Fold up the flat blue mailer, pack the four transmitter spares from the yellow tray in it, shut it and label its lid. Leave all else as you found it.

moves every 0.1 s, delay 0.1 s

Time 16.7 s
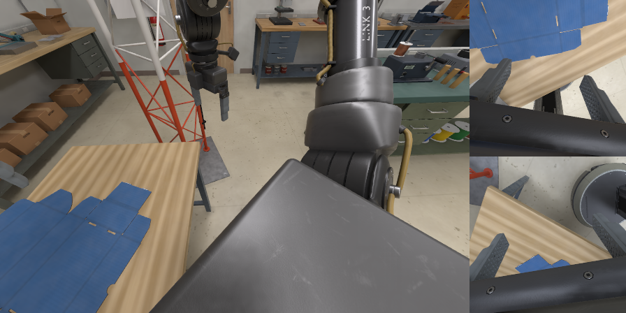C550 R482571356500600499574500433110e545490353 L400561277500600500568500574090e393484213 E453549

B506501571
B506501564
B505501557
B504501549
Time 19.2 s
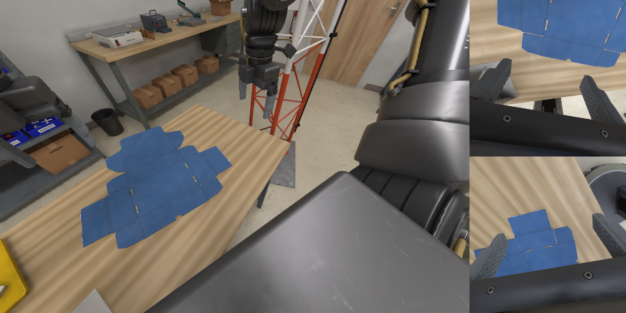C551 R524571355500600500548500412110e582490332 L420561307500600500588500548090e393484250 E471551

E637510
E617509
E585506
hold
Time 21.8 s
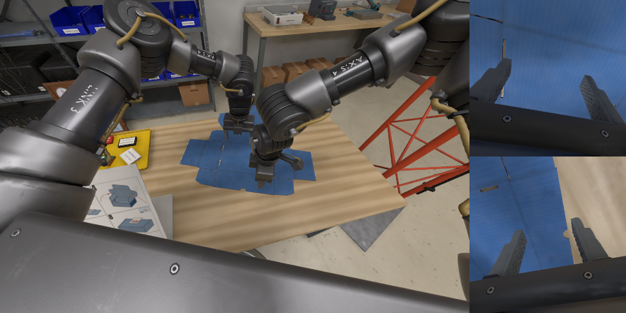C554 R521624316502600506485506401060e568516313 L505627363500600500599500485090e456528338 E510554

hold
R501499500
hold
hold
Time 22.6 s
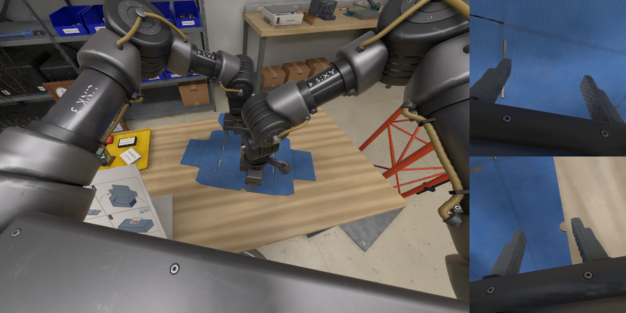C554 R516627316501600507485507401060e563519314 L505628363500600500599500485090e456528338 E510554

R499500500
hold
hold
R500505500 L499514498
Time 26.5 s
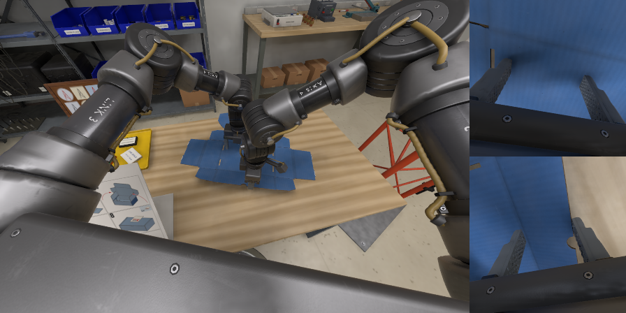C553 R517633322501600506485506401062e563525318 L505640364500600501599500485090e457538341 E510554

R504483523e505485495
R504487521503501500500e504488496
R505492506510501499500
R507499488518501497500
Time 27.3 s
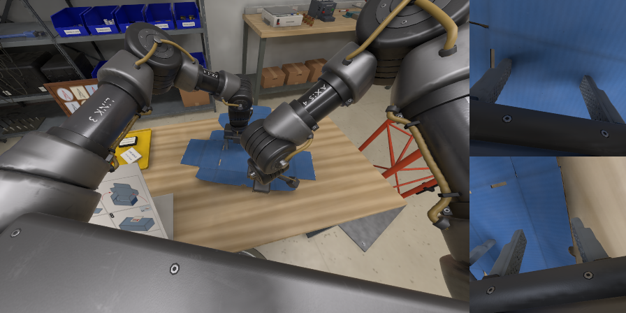C553 R524630317506593536485537408060e557519315 L505640364500600501599500485090e458538341 E510554

R520516508e512526508
R512507516501500499500
R505494519
R503488516
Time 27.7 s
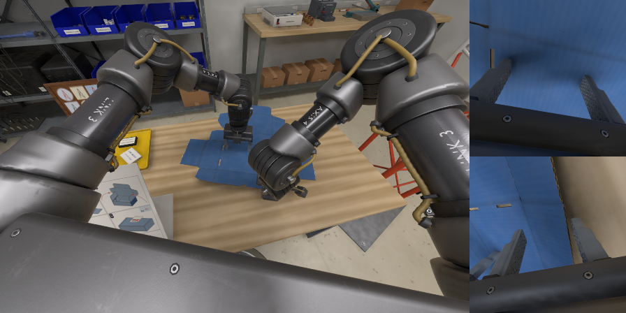C553 R531634319506590542486543411060e559530318 L505640364500600501599500485090e457538341 E510554

R502483515
R503484516
R503484518
R503485520
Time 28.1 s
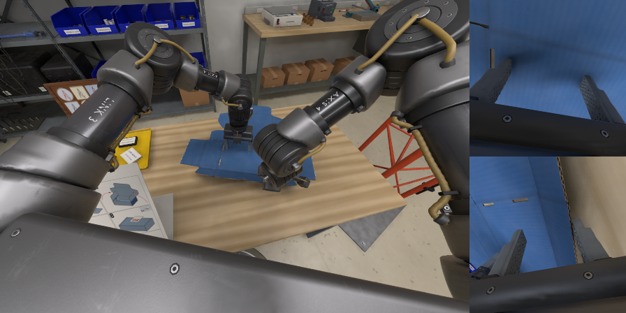C553 R532628323507591542486542411060e565524317 L505640364500600501599500485090e457538341 E510554

R504486522
R504487526
R505490530
R505494532
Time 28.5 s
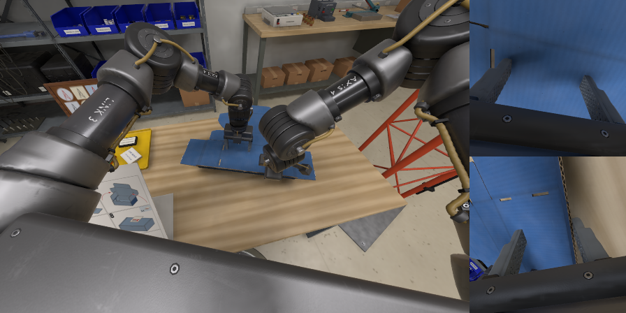C553 R533623330507591542486542411060e571520316 L505640364500600501599500485090e457538341 E510554

R506499534e514501499
R506505534e511506501
R506511534e509509502
R505516531e507515504
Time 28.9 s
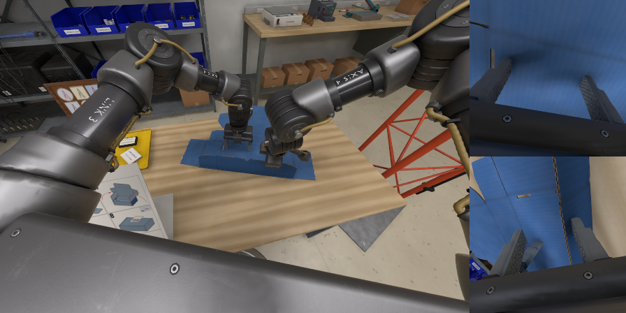C553 R534622341507591542486542410060e577521315 L505640364500600501599500485090e457538341 E510554

R505520527
R504522522
R503521517
R503520514
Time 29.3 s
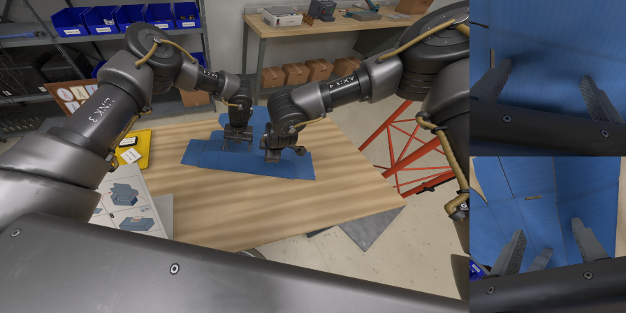C553 R536627349506591541486542410060e579527317 L505640364500600501599500485090e457538341 E510554

R503521513
R503521512
hold
hold
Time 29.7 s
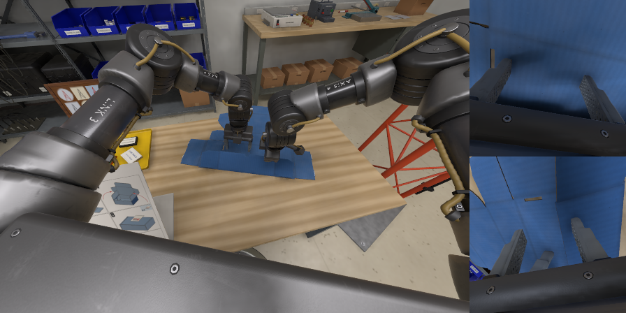C553 R536630351506591541486541410059e580529318 L505640365500600502599500485090e458539342 E510554

hold
hold
hold
hold
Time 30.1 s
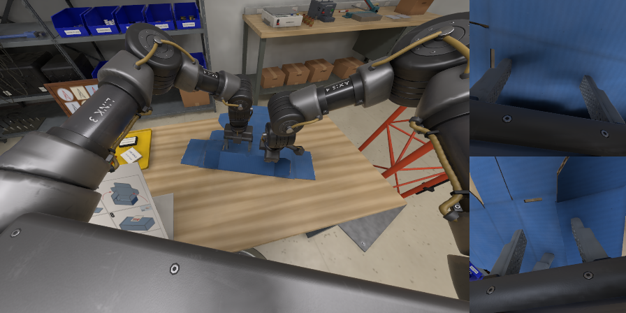C553 R536631351506591541486541410059e579530318 L505640365500600501599500485090e458538342 E510554

hold
R500490495
R498474482e497472493
R497472465497500500500e498467491
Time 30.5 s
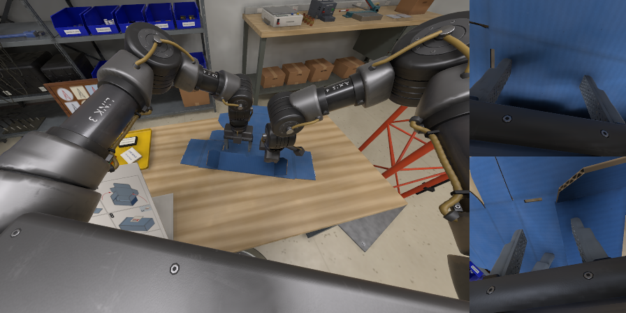C553 R536629349506591541486542410060e579530317 L505640364500600501599500485090e457538341 E510554

R500484454492500501500e503476492
R515501453483500502500e525492493
R531514459477500504500e546505492
R544523469477500504500
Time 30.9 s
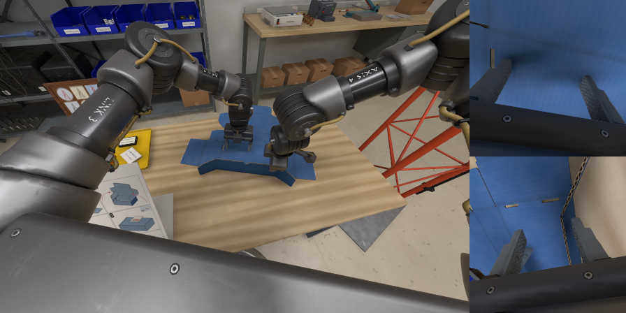C553 R538623333505595530485530406060e582520314 L505640364500600501599500485090e458538341 E510554

R546525478482500503500
R535519496489500502500
R520510514
R509505526
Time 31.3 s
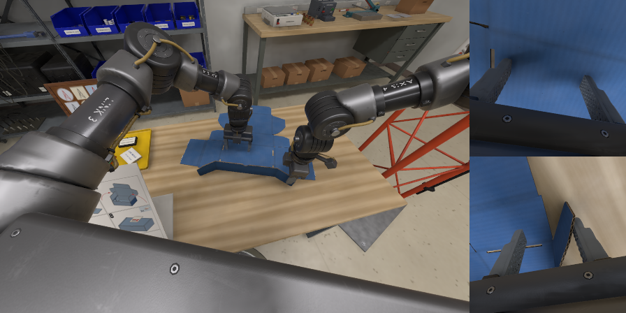C553 R553631326501600510485510402060e600527311 L504640364500600501599500485090e457538341 E510554

R502503530
R499503534500500502500
R495502537501500506500
R484501536501500509500e499506502
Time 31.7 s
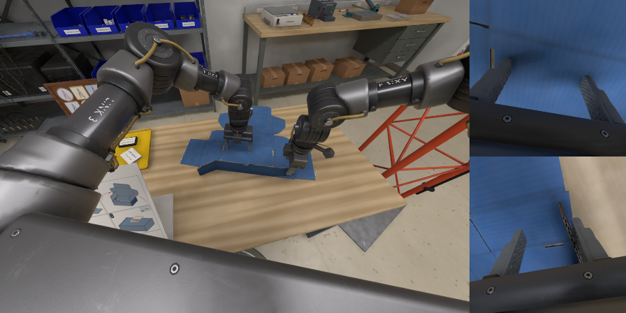C553 R554631336499600509485509402060e602529311 L505640364500600501599500485090e457538341 E510554

R473499530501500510500
R464499522502499509500
R463500514502499508500
R468502505
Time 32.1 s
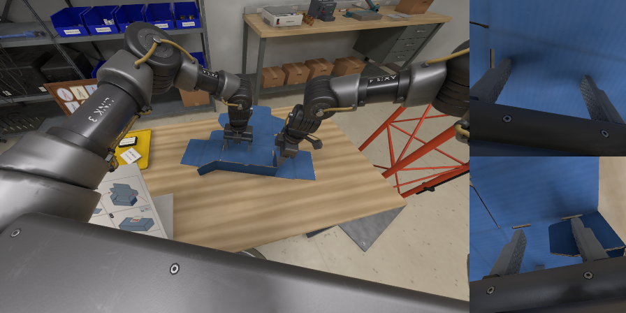C553 R543630346488599511484509402060e600531312 L505640364500600501599500485090e457538341 E510554

R476502499
R483502495
R492502495
R515502505497501498500
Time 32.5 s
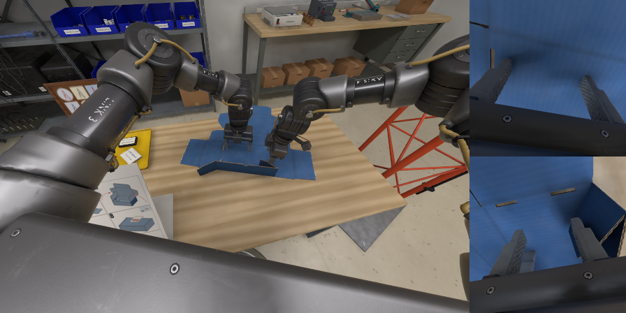C553 R535630345485598512484509402060e595533314 L505640364500600501599500485090e457538341 E510554

R537501516495499496500e510493495
R548500524493493494500e505490496
R545499525493485493500
R533500526496476494500
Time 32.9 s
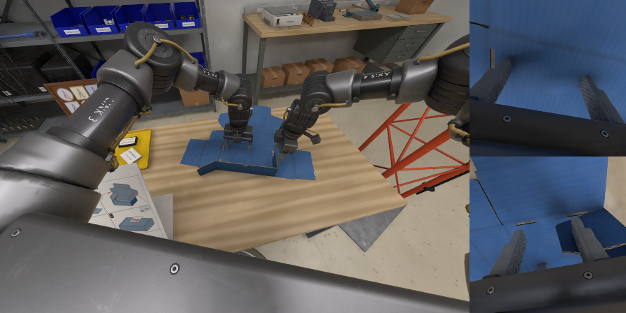C553 R547630349490599505490504401060e597531313 L504640364500600501599500485090e457538341 E510554

R521500525500469497500
R514502524502465499500e495502502
R512502522503464499500e495505503
R511505520502464499500e497509503
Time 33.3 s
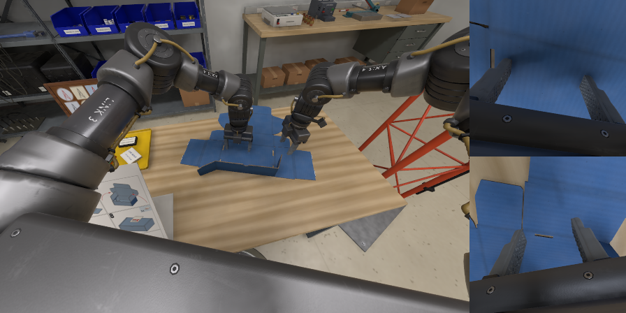C553 R556629358493600501530504405060e594529314 L505640364500600501599500485090e457538341 E510554

R509506519503464499500e495506503
R507507518502464499500e494510504
R506507519503464499500e494511504
R504510521502464500500e489514506
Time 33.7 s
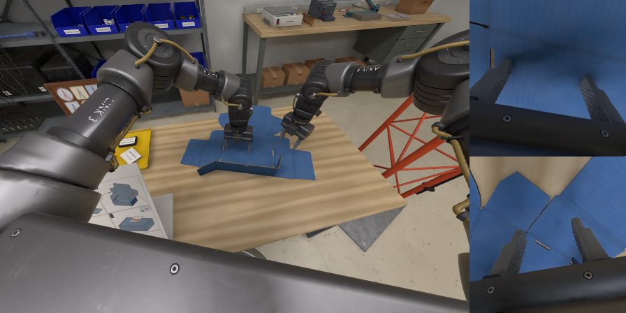C553 R559630364493600501571506430060e592532315 L505640364500600501599500485090e457538341 E510554

R504512524502464500500e484515507
R503516527502464499500e481521508
R503518527503466499500e479523508
R503514519502477500500
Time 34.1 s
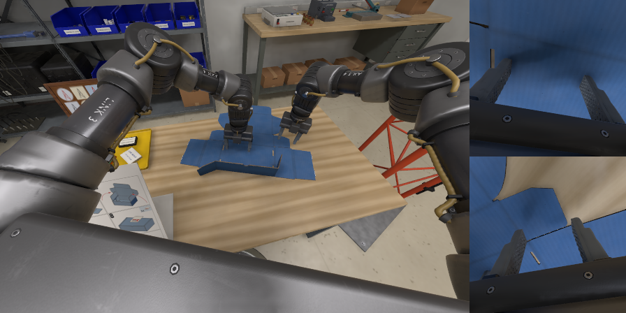C553 R560634372493600501595507470060e587539318 L505640364500600501599500485090e457538341 E510554

R502508511
R501504504500498500500
hold
hold
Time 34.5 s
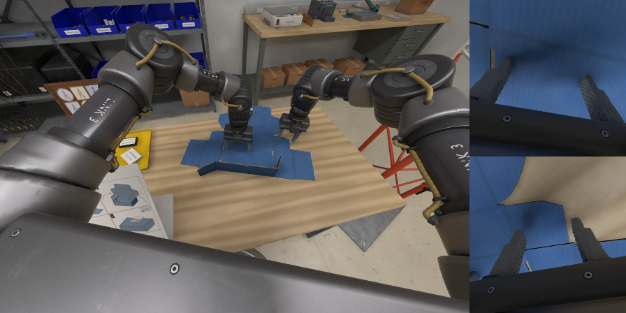C553 R560637375493600502599507485060e583543319 L505641364500600501599500485090e457539341 E510554

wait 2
R501504503
hold
R500504502
hold
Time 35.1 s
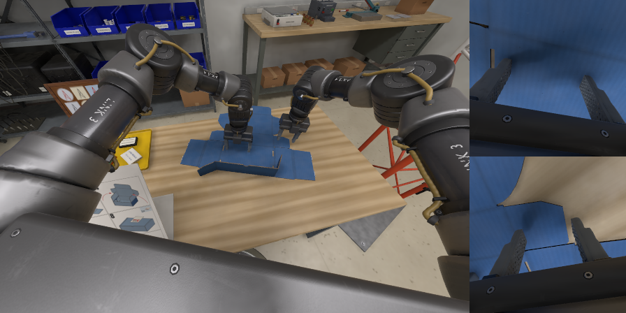C553 R561637375493600502599507485060e583544319 L505641364500600501599500485090e457539341 E510554

hold
R501503503
R501505504
R500509506
R499512506e496513502
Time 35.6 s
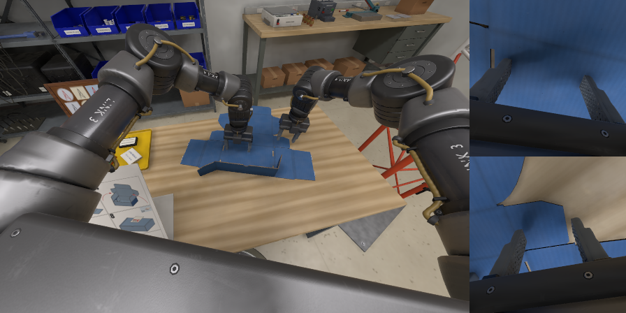C553 R560638375493600502599507484060e583544319 L505641364500600501599500485090e457539341 E510554

R499513505e496514501
R497510504e496510501
R492506504e493505502
R489504504
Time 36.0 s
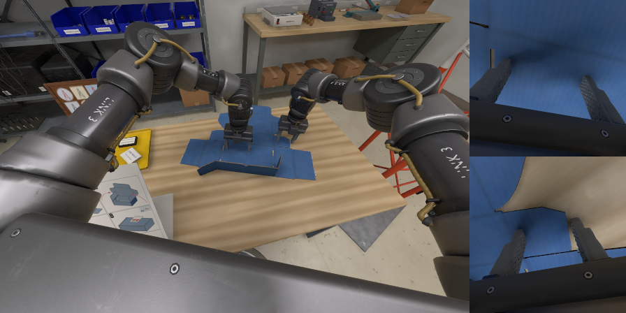C553 R560640376493600502599507484060e581547320 L505640364500600501599500485090e457538341 E510554

hold
R494502503
R495498503
R495494503
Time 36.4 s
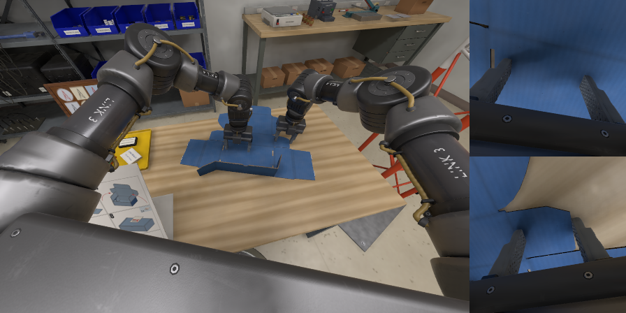C553 R558641376495600502599506484061e579548320 L504641364500600501599500485090e457538341 E510554

R494490503
R492488503
R490485504
R487484504
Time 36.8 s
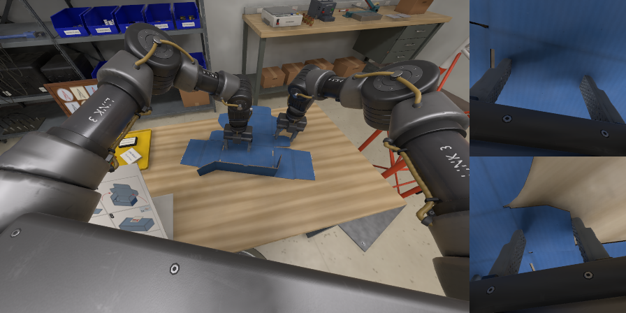C553 R558637376494600502599506484061e579545320 L504641364500600501599500485090e457538341 E510554

R485484505
R482486505
R481488505
R489493504500500506500
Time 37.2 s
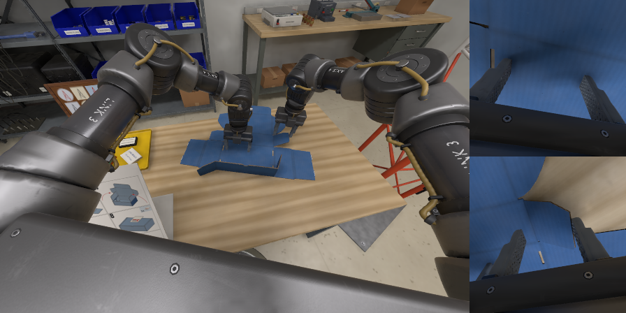C553 R555629377495600502599505484061e577541320 L504641364500600501599500485090e457538341 E510554

R506498502501499514500
R521511499503499523500
R530527498504500530500
R521532500504501527500
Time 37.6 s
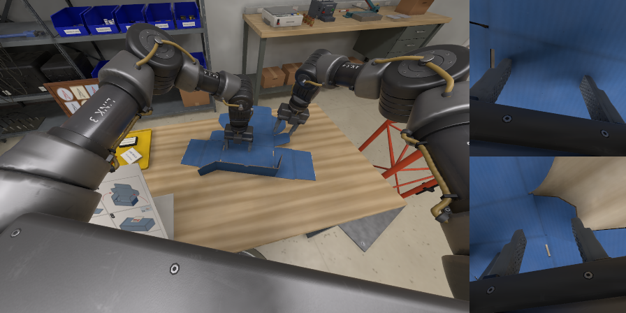C553 R556627377481598503597519486060e588540318 L505640364500600501599500485090e458538341 E510554

R501522503
R480503506501500506500
R468487508
R468481508
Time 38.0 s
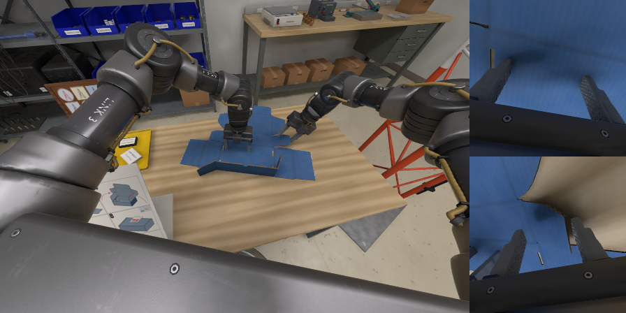C553 R557634376458591507590542486060e602550314 L504641364500600501599500485090e457538341 E510554

R467484508
R473492507
R474496507
R477500507
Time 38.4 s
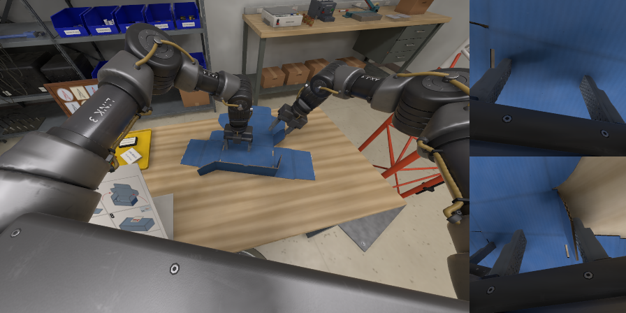C553 R546627378458591507590542486060e596547316 L505641364500600501599500485090e457538341 E510554

R477503506
R478509506
R479514506
R482518506
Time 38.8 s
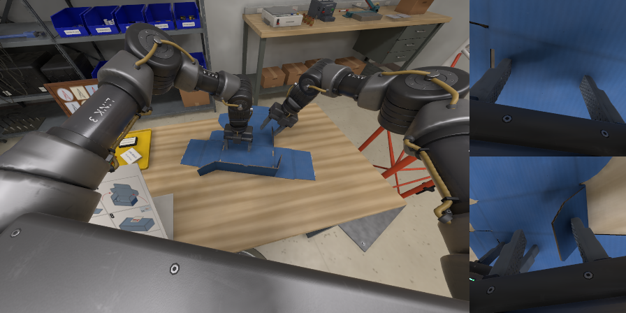C553 R537627379458591507590542486060e589547318 L505641364500600501599500485090e457538341 E510554

R486520506
R490518505
R494515504
R496510503
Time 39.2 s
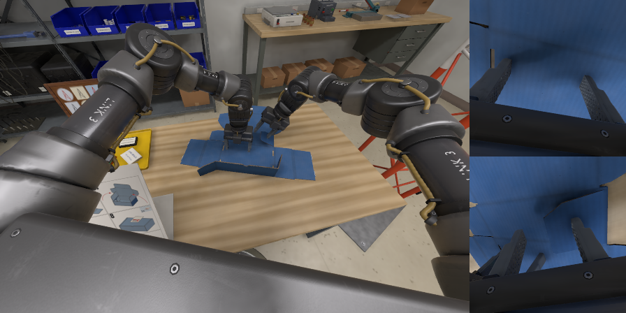C553 R531633381458591507589542486060e583552319 L505641364500600501599500485090e457538341 E510554

hold
hold
R500503503
hold
R502501502 L500516500
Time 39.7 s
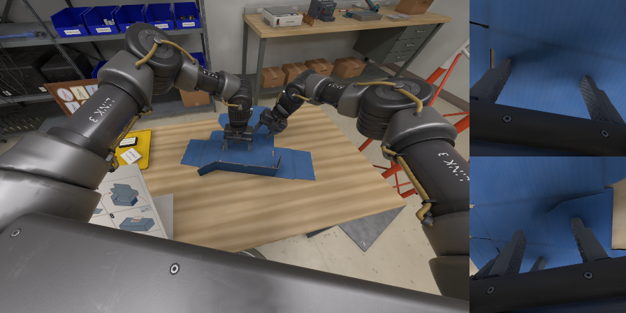C553 R530635381458591507590542486060e582553320 L505641364500600501599500485090e457538341 E510554

R511489497 L500503500
R520478489499500499509 L497490502499500500490
R516480473498500492500 L482488515499500499500
R501492458497500485519e509476497 L466489529500500497482
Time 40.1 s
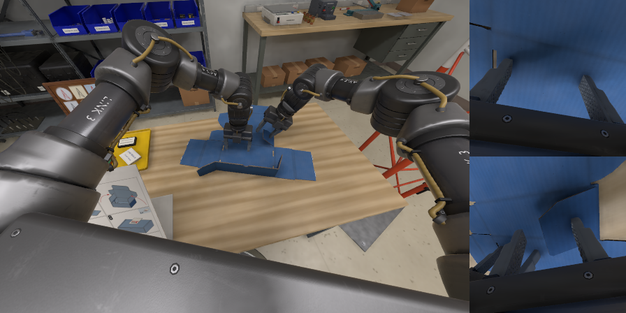C554 R535630376459591507590541486060e587549316 L504639363500600499599500485081e456537339 E510554

R488502449497500480500e490478501 L453496539500500496500e461507506
R483507452497500479510 L451500542500500496490e463511505
R482511453496500480500 L452503542499500497500e468516504
R483515455496500481500 L457501539500500497500e474516503
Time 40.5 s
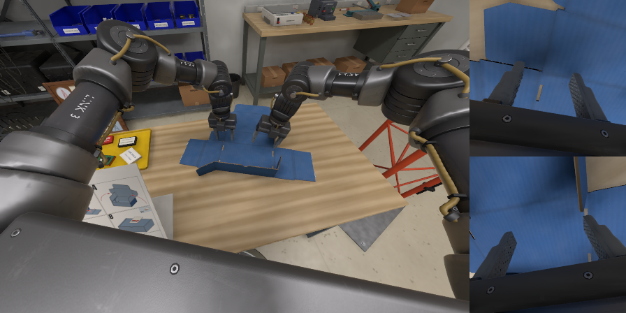C554 R531629359483598504597518485088e588540316 L488636378505600499599495485060e445537342 E510554

R484521455497500486500 L471501525e483512502
R486525460498499491500 Le493505501
R491522474499500496500
R497516489500500498503 L502500500
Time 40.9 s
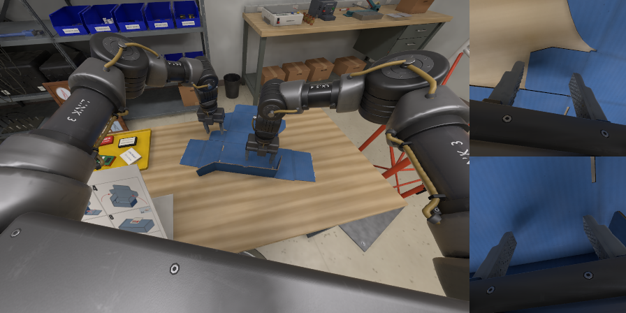C554 R526638343499600500599501485088e577542319 L478638387507600499599493485060e438542342 E510554

R500513498
R500511500
R499514500
R500518500
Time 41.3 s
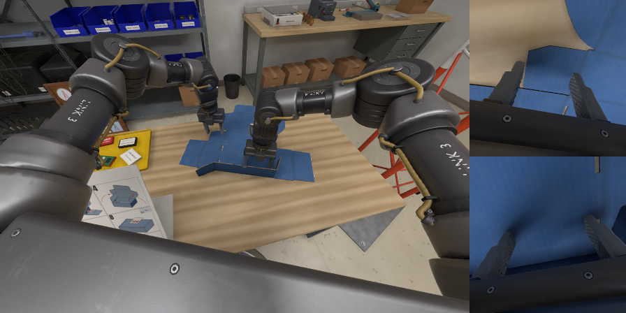C553 R525641343500600501599500484090e575545320 L478638387507600499599493485060e437543343 E510554

hold
hold
hold
hold
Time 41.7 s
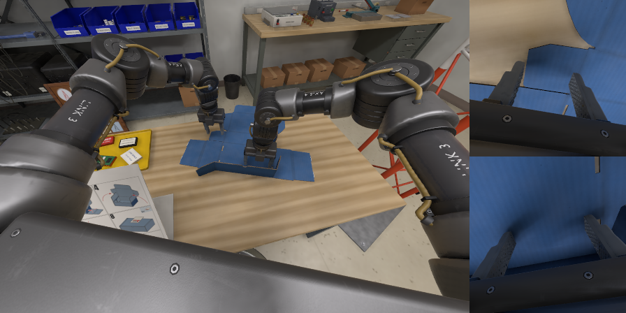C553 R525641343500600501599500484090e575545320 L478638387507600500599493485060e437543344 E510554

hold
L501503504
R499518500
L501503504
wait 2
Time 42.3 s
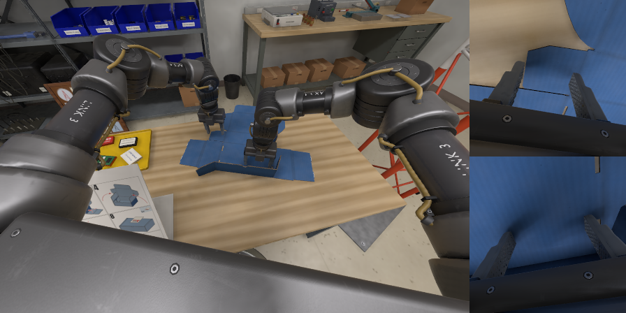C553 R525641343500600501599500484090e574545320 L478638388507600500599493485060e438543344 E510554

hold
L499506504
L498510505
L498513505
L500512504
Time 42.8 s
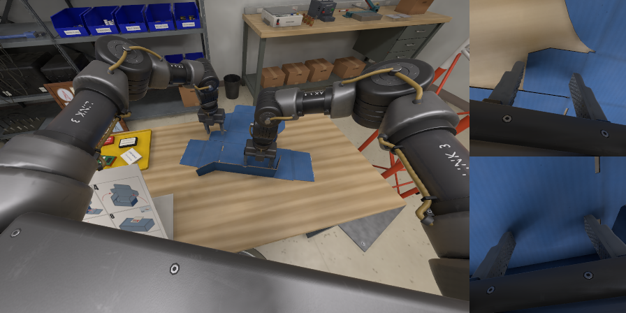C553 R525641343500600501599500484090e574545320 L478639388507600500599493485060e438544344 E510554

L505508502
L510505501
L511505500
L508504501
